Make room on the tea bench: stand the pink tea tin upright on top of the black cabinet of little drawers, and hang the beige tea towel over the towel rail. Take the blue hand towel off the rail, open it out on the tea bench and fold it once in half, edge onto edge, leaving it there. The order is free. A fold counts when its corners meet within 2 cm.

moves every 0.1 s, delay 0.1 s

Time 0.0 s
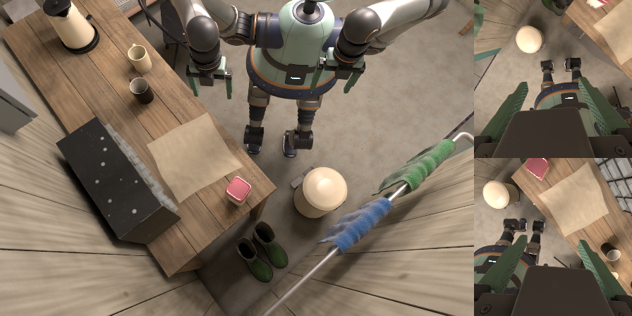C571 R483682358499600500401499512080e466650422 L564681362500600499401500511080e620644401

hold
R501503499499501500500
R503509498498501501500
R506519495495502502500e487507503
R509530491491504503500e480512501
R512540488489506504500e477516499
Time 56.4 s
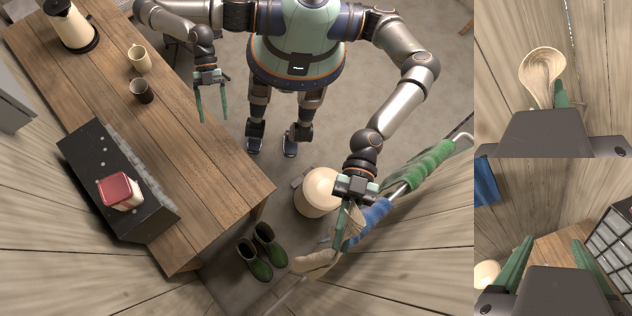C571 R482706350510559420401500488060e427693445 L550648255464496407408516535004e618664364

L538480483492494496500
L537489480493495496500
L529500479495496496500
L524509479498497496500
L512519483500499497500
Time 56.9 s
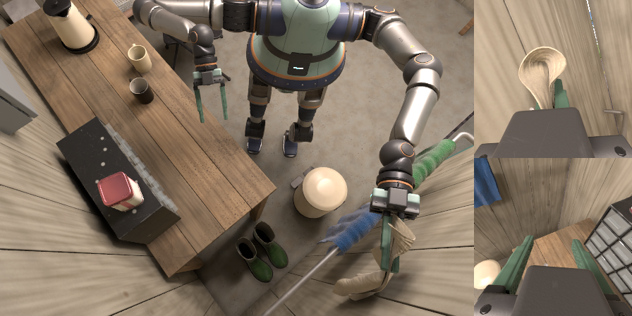C571 R482706350510559420401500488060e427693445 L568642245471487405407526525004e620665363

L504526488501499498500
L498534491502500498500
L495537494503501498500
L494539496503501498500
L493539496503501498500
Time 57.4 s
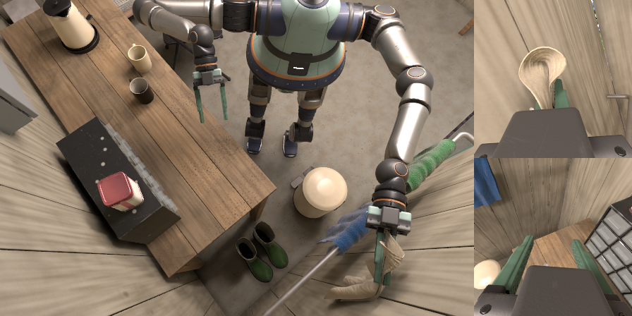C571 R482706350510559420401500488060e427693445 L569658239470491405408529526004e618673360

L493539495503501498500
L494537496503502498500
L494533497502501498500
L496525497502501498500
L497516498
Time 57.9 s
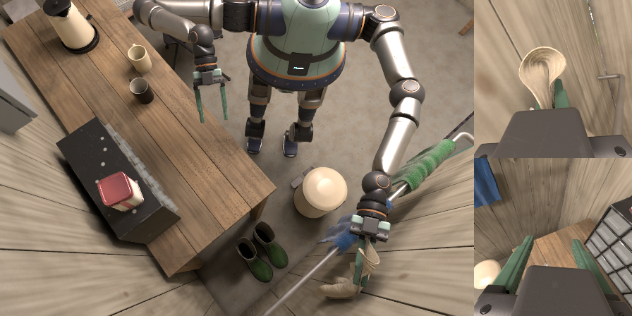C571 R482706350510559420401500488060e427693445 L566678237468497405410530530004e618684357

L498508500
L499503500
hold
hold
hold
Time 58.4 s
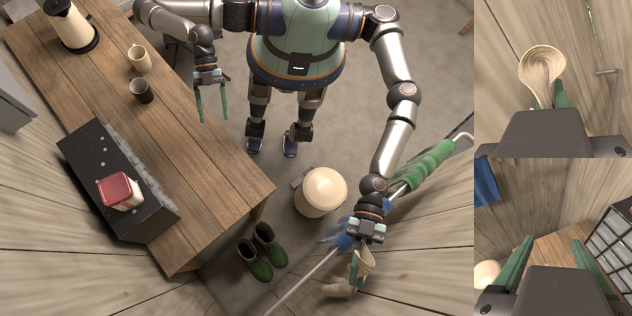C571 R482706350510559420401500488060e427693445 L565681236467498406410531531004e617686357

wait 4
L497503501500500499500
L494506501500501497500e498504499
L488512502501503495500e496506499
L483517503501504493500e493506499
L479521504500505491500e490507498
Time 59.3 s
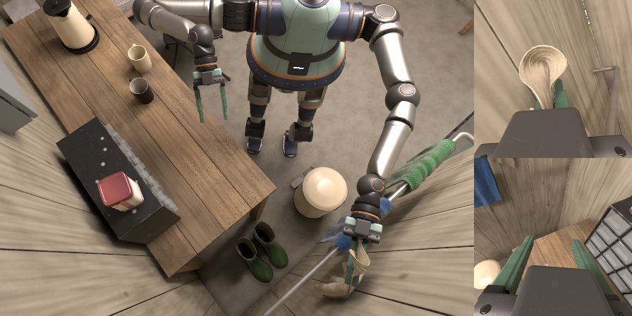C571 R482706350510559420401500488060e427693445 L562684237465500406412534533004e616687357

L477521504500505489500e488504501
L477519506500505486500e488500500
L480517508499505484500e492495500
L481515509498505483500e493491501
L483513509497505483500e493489502
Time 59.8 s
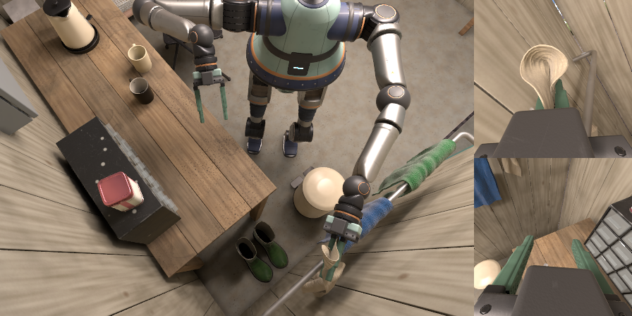C571 R482706350510559420401500488060e427693445 L551694240458508410425553540004e611688357

L483514509497506482500
L485514509497505482500
L485516510497505483500
L486519511497506483500
L487520511496506483500
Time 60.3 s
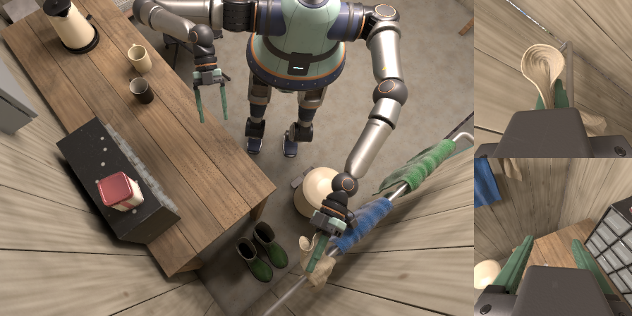C571 R482706350510559420401500488060e427693445 L542702245453517413450576542004e606683358

L489520510496506484500
L490519509497506487500
L491517507498505490500
L495511504499502494500
L498506502499501497500
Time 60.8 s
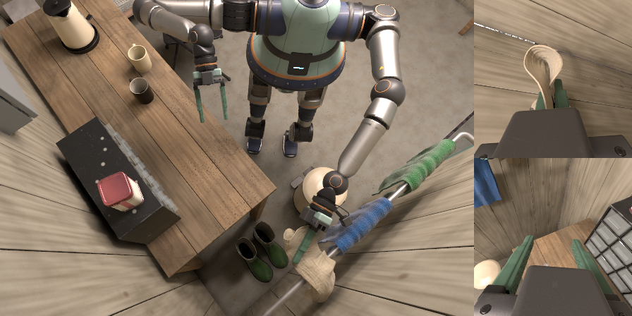C571 R482706350510559420401500488060e427693445 L536712250450524417477589539004e605683358

hold
hold
hold
hold
hold
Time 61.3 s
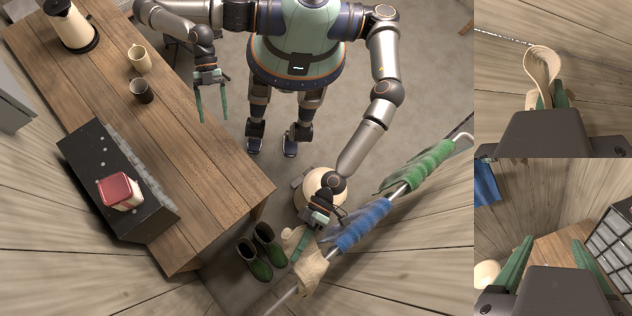C571 R482706350510559420401500488060e427693445 L535713250450524417479590539004e605684358

L500499500500500499500
hold
L500500500
hold
hold
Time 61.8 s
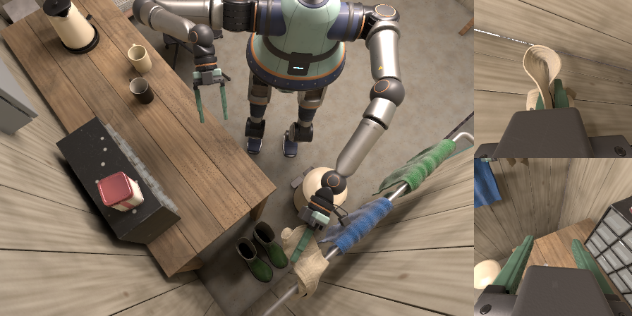C571 R482706350510559420401500488060e427693445 L535713250450525417480590539004e605683358

hold
hold
hold
hold
hold
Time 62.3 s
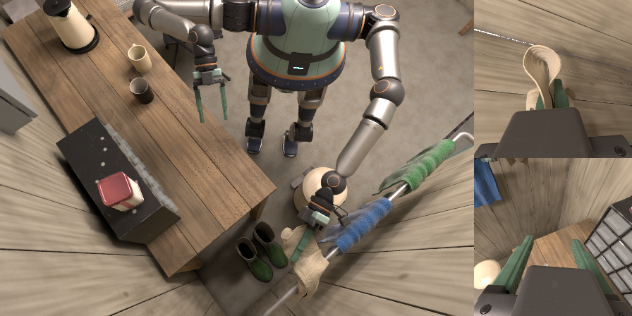C571 R482706350510559420401500488060e427693445 L535713250450525417480590539004e605683358

hold
hold
hold
hold
hold
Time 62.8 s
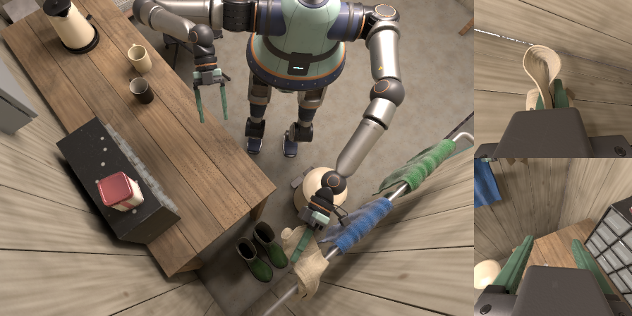C571 R482706350510559420401500488060e427693445 L535713250450525417480590539004e605683358

hold
hold
hold
hold
hold
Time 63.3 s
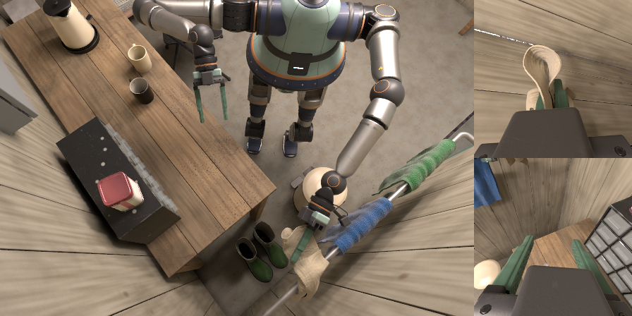C571 R482706350510559420401500488060e427693445 L535713250450525417480590539004e605683358

hold
hold
hold
hold
hold
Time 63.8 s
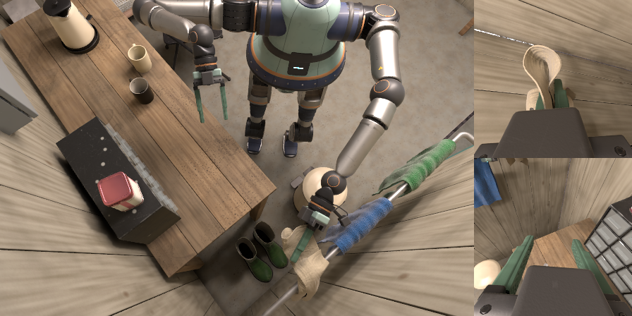C571 R482706350510559420401500488060e427693445 L535713250450525417480590539004e605683358

hold
R503504498500499500504 L500503501499500499500
R508510495500496500500 L500507501499500497500
R516519491499492500500 L500514501499500494500
R522527487499490500500 L499519501499500492500
R527534484499487499500 L500523501499499492500
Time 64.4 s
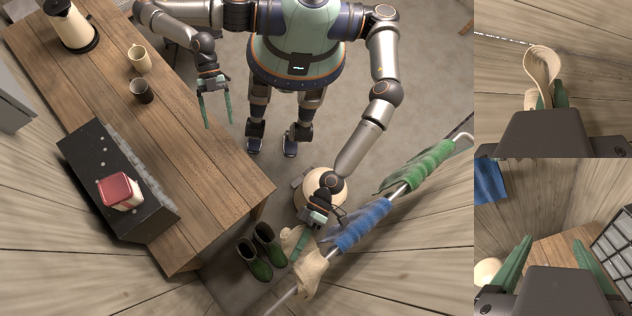C571 R487713347516558420402500480064e427693444 L535717251452526416485592537004e604684358

R531538482498485499500 L503526499501498493500
R528534484498487499500 L504523498502498495500
R522527488499490499500e503496479 L504517498502499497500
R514518493499493500500e502494487 L503511499502499499500
R508509496499496500500e501496493 L502506499
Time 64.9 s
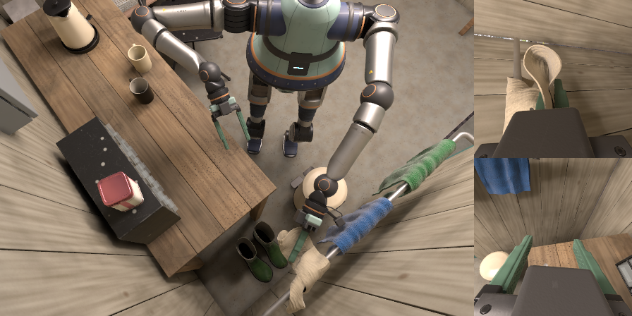C571 R501730339535556425409501458064e428691433 L537729250456532416493592539004e600688358

Re500502497
L500500500500500499500
hold
R500500500
hold
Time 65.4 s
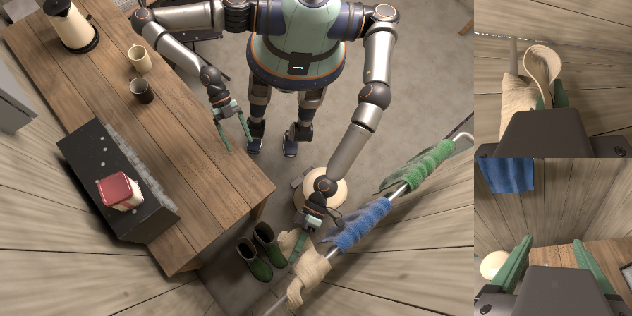C571 R502731339536556425410500457064e428691431 L537729250457533416493592539004e598689359

hold
hold
hold
hold
hold
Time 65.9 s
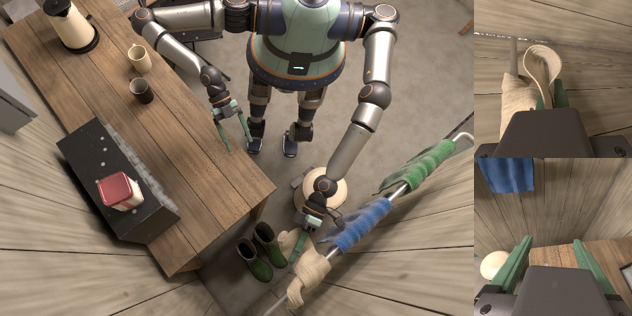C571 R502731339536556425410500457064e428691431 L537729250457533416493592539004e598689359

hold
hold
hold
hold
hold
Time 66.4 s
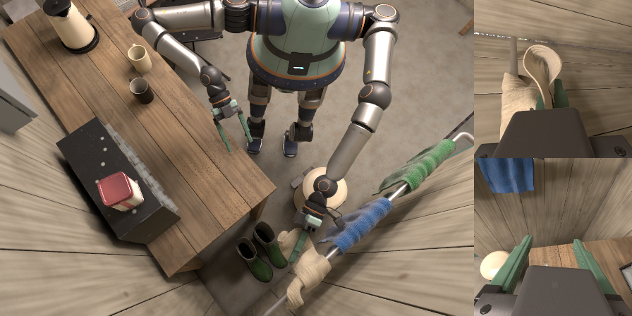C571 R502731339536556425410500457064e428691431 L537729250457533416493592539004e598689359

hold
hold
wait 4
L500495500500500502500
L500489501500500504500
L500478501499500506500
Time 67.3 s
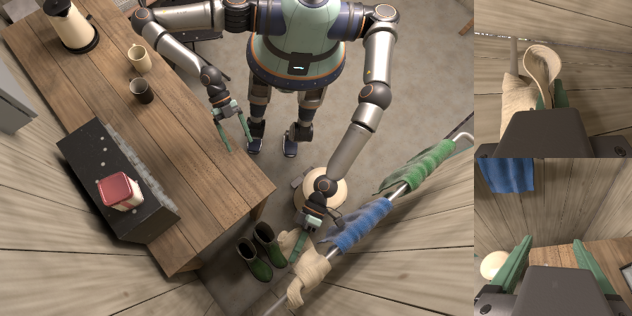C571 R502731339536556425410500457064e428691431 L537729250457532416492592539004e599689358

L500469500499500509500
L501464499500500512500
L504462497501499515500
L507466495502497516500
L510469493502495517500
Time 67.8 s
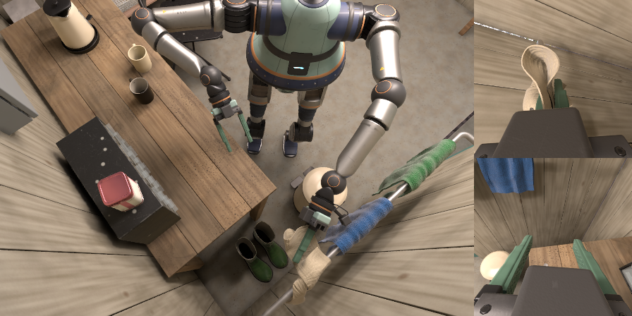C571 R502731339536556425410500457064e428691431 L537715250452525416477589539004e606683358

L511471493503494517500
L513472492503494517500
L515471492503494517500
L519470491502494518500
L522469491501495518500
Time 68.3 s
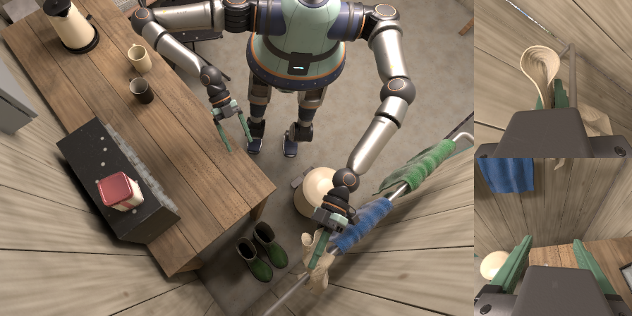C571 R502731339536556425410500457064e428691431 L544696246455514412444573540004e611681358

L526469490501495518500
L526468491500495518500
L526467491500494518500
L526470490500494517500
L524476491500495515500
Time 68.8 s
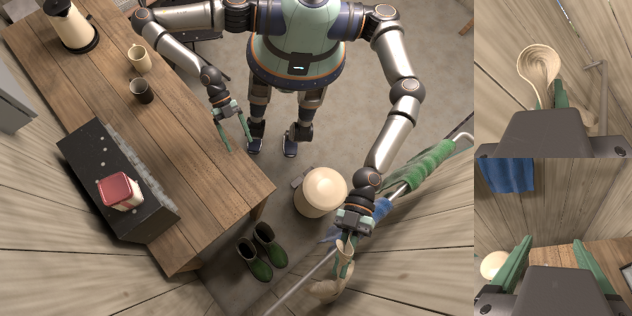C571 R502731339536556425410500457064e428691431 L558679241461502408420549535004e618682357

L519489492501496512500
L512504493502497508500
L502518495503499504500
L495527497503500500500
L487530499502502496500
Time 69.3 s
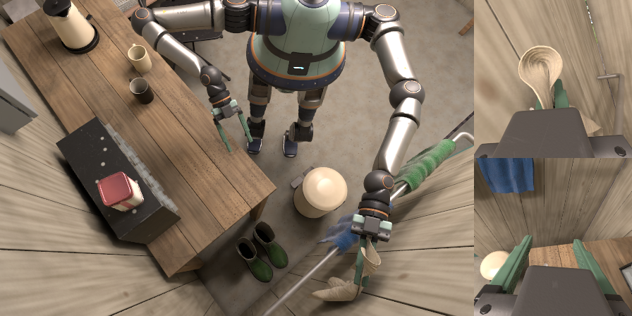C571 R502731339536556425410500457064e428691431 L566676237467498406410532531004e618685357

L482529501501504493500
L478526503500505491500
L477523505500505490500
L478520506500505488500
L480517507499505485500
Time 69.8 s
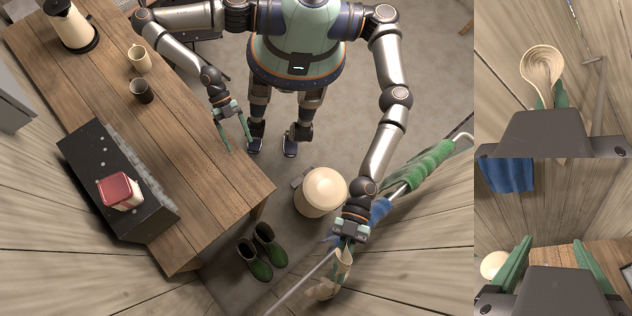C571 R502731339536556425410500457064e428691431 L556691238461504408418543537004e613690356

L483514508498505484500
L485513508498505483500
L485514508497506482500
L485513508497506482500
L486515508497506483500
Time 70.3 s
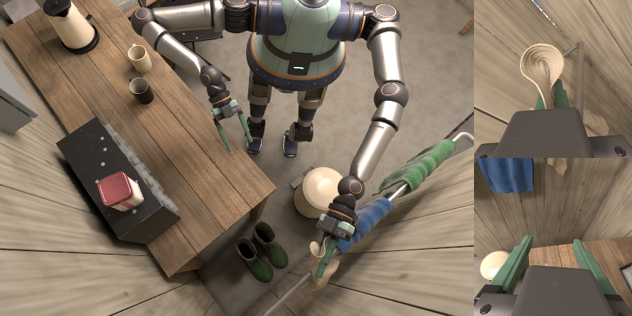C571 R502731339536556425410500457064e428691431 L547699242455513412438567541004e608686357

L488515508496505483500
L488518509496506483500
L489517508497506484500
L490514507497505487500
L492511506498504491500
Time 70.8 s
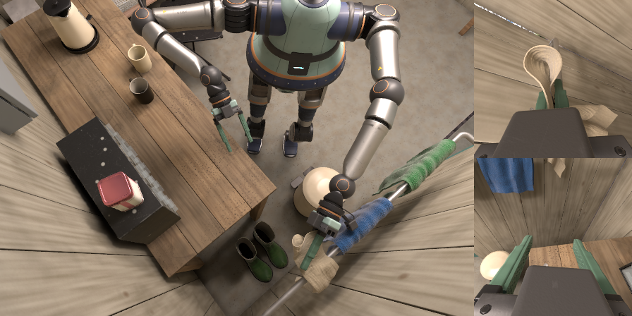C571 R502731339536556425410500457064e428691431 L540708246451522415467585541004e604683358

L495509504500503495500
L498506502500502497500
hold
L500502500
hold
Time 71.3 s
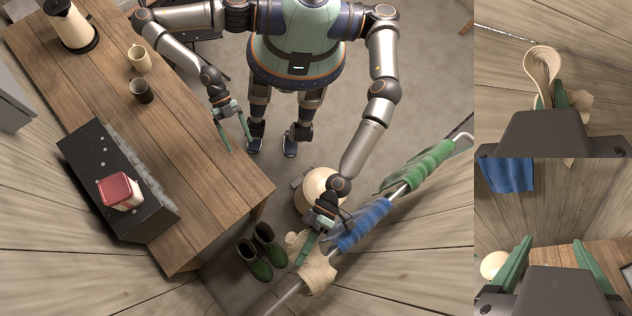C571 R502731339536556425410500457064e428691431 L538711248450524417477589539004e603683358

hold
hold
hold
hold
hold
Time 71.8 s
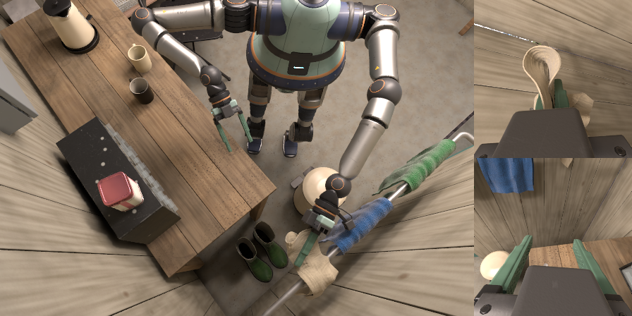C571 R502731339536556425410500457064e428691431 L538711248450524417478589539004e603683358

hold
hold
hold
hold
hold
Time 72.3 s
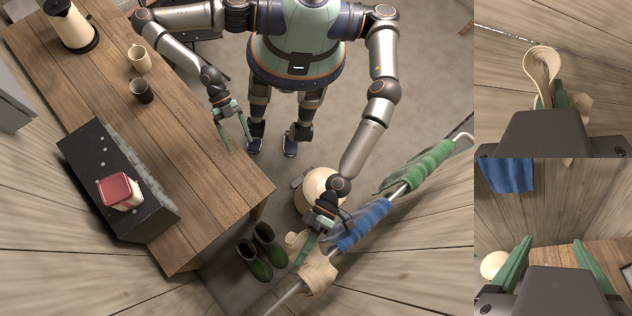C571 R502731339536556425410500457064e428691431 L538711248450524417478589539004e603683358

hold
hold
hold
hold
hold
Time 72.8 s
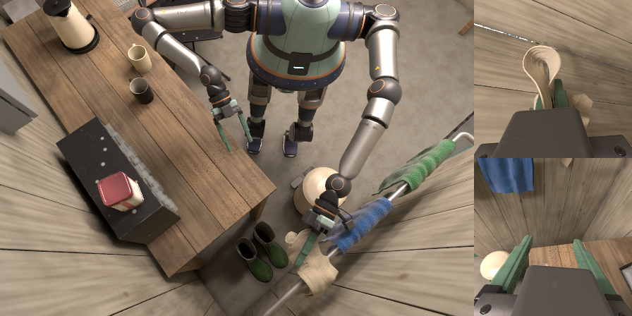C571 R502731339536556425410500457064e428691431 L538711248450524417478589539004e603683358

hold
hold
hold
hold
hold
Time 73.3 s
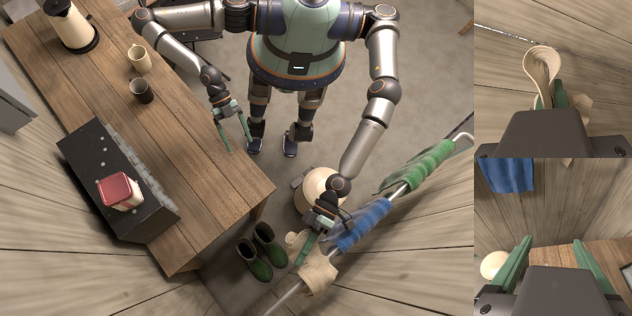C571 R502731339536556425410500457064e428691431 L538711248450524417478589539004e603683358

hold
hold
hold
hold
hold
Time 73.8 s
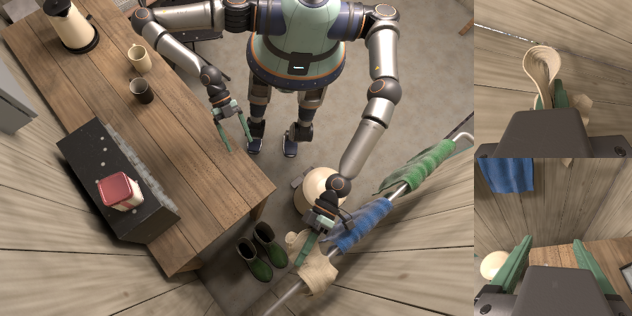C571 R502731339536556425410500457064e428691431 L538711248450524417478589539004e603683358

hold
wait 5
L499502501
L498503502
L497505504
L497506505501500501540
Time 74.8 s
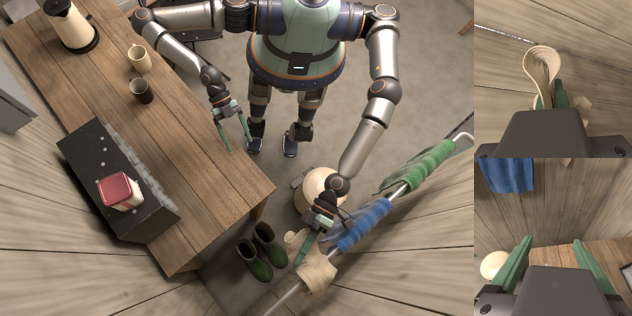C571 R502731339536556425410500457064e428691431 L537711248450524417478589539004e603683358

L497505505501499501540
L498502504500499500540
L498499502500500500540
L499499500500500500540
L500500500500500500540
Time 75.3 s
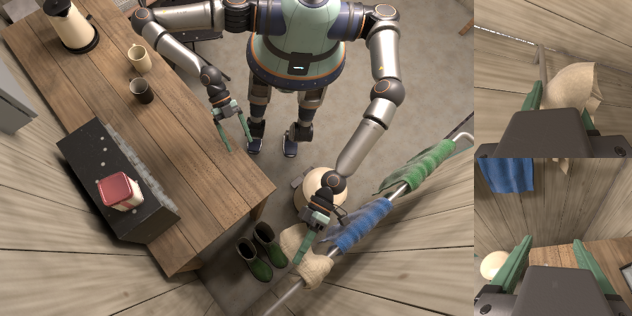C571 R502731339536556425410500457064e428691431 L536713250450524417477589540037e605683358

L500501500500500500538
L500502500
L500504501
L500507502501500500500
L500511502
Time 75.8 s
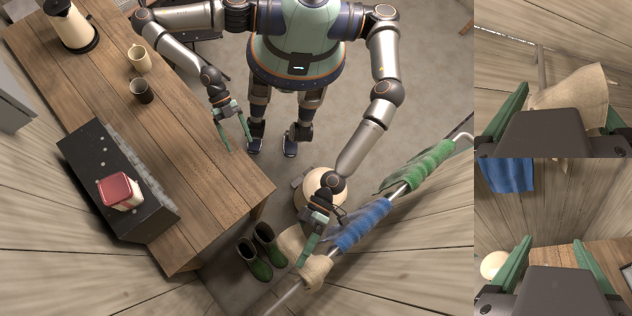C571 R502731339536556425410500457064e428691431 L535714251450524417477589540078e605684358

L499513503501500499500
L500514503502500499500
L500510502
L500508502
L500505501
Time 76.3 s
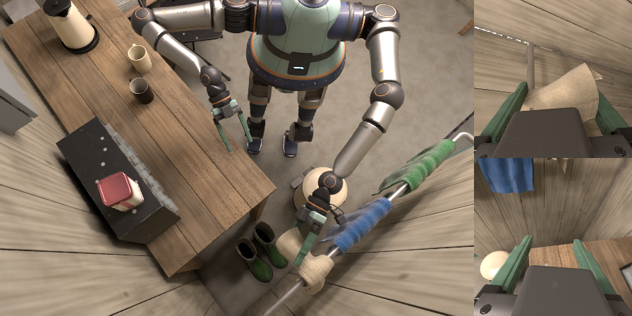C571 R502731339536556425410500457064e428691431 L535721252450527417478588542080e606686357

L500502500501500499500
hold
hold
hold
hold
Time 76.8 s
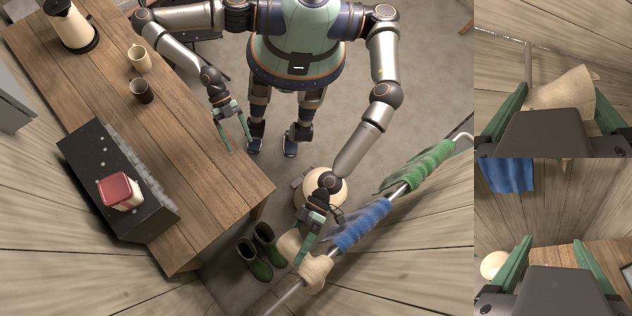C571 R502731339536556425410500457064e428691431 L535721252451528418478588543080e605686357

hold
hold
hold
hold
hold
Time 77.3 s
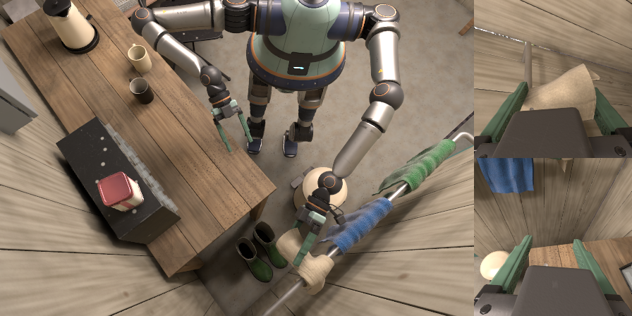C571 R502731339536556425410500457064e428691431 L535721252451528418478588543080e605686357

hold
hold
hold
hold
hold
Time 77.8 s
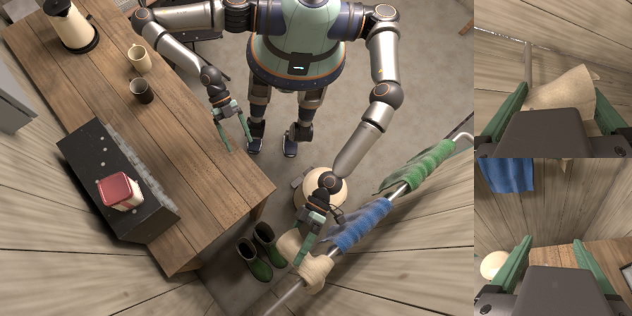C571 R502731339536556425410500457064e428691431 L535721252451528418478588543080e605686357

hold
hold
hold
L500503500
L500506501
L501511501
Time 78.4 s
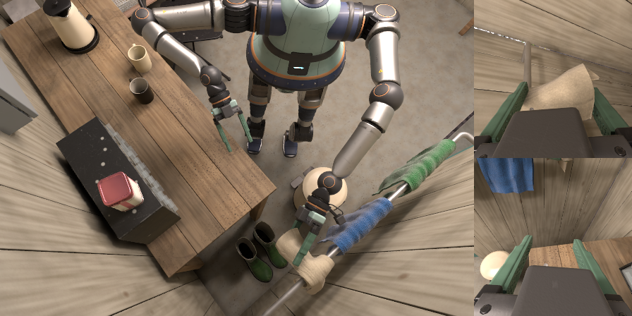C571 R502731339536556425410500457064e428691431 L535722252451528418478588543080e605687357

L502516501501500499500
L502520502502500499500
L502522504
L502523506502500500500
L502525509504500500500
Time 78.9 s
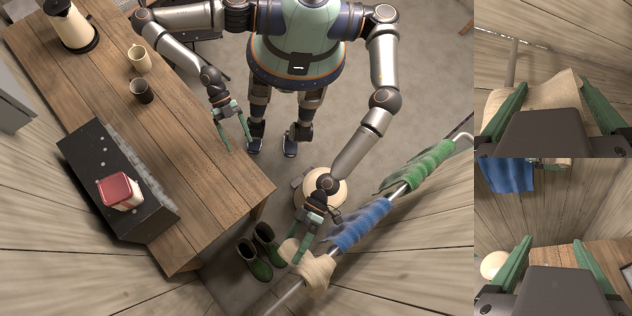C571 R502731339536556425410500457064e428691431 L536732254451530418479587545080e607692357

L502525512505499501500
L502525515505498501500
L503524517506498502500
L504521519507497504500
L505517522508495506500
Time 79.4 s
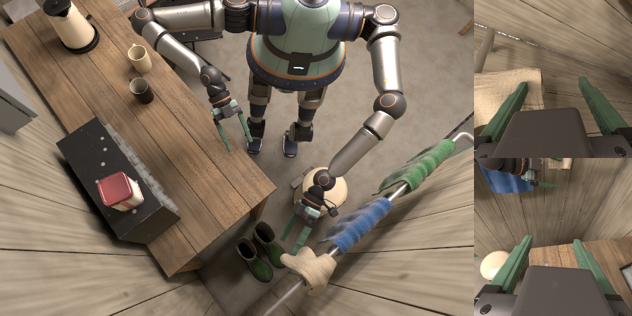C571 R502731339536556425410500457064e428691431 L538745261452537420476582552080e612697356

L506514525510493508500
L508510527511492510500
L511508527512491511460
L515507526512491510500
L518505525511490510500
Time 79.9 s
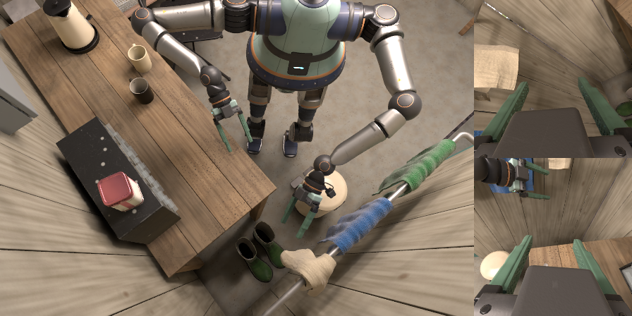C571 R502731339536556425410500457064e428691431 L543752275457545422455564562074e623697356

L524503525511490510500
L528502524511490510500
L531500524511489510500
L531500524511489510500
L531501525511489510500
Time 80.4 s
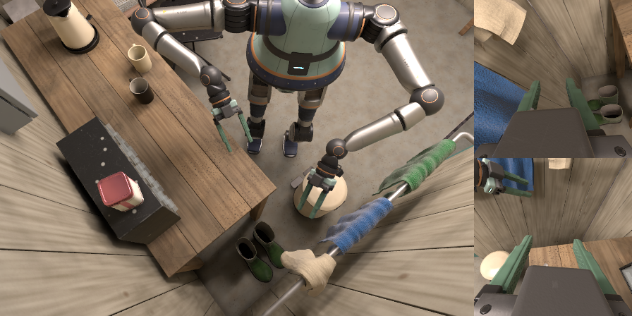C571 R502731339536556425410500457064e428691431 L557753288463554425433540562040e639696360

L530501524511489510500
L531501524511488510500
L531500524510489510500
L531501524510490510500
L532503522510490509500
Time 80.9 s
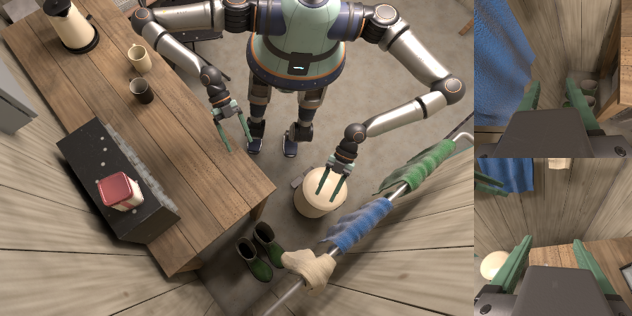C571 R502731339536556425410500457064e428691431 L574753302467562429415514552040e657696368

L535505517507492507500
L536507511504495505500
L540511506501497504500
L540512501498499502500
L537512500497500501500
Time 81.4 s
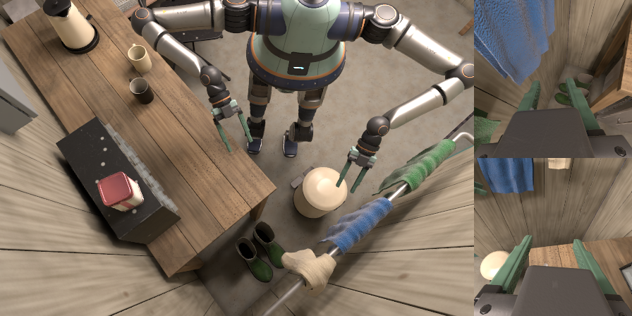C571 R502731339536556425410500457064e428691431 L594757308468564431409500542040e672698382

L530510499498500501500
L520506499
L511503499499500500500
hold
L501500500
